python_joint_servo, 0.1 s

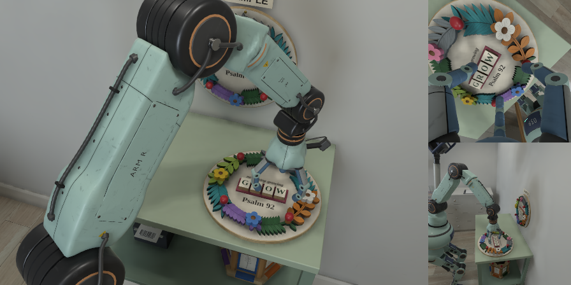R joints 32 25 102 9 45 143, 403 -255 92, 1 2 -100, -100 1 -1, 87, tips 0 -52 147, 45 26 147, -44 26 147. Torso joints 231. Base. Camera -280 -272 812, 72 19 -67, 29 -96 4
arm.servo_j([0.555, 0.441, 1.785, 0.151, 0.780, 2.497])
arm.gripper.move(0.087)
arm.move_thumb(0.000, -0.052, 0.147)
arm.move_index(0.045, 0.026, 0.147)
arm.move_middle(-0.044, 0.026, 0.147)
torso.move(0.231)
base.move(0.000, 0.000, 0.000)

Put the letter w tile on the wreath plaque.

arm.servo_j([0.555, 0.405, 1.807, 0.148, 0.796, 2.499])
arm.move_middle(-0.045, 0.026, 0.147)
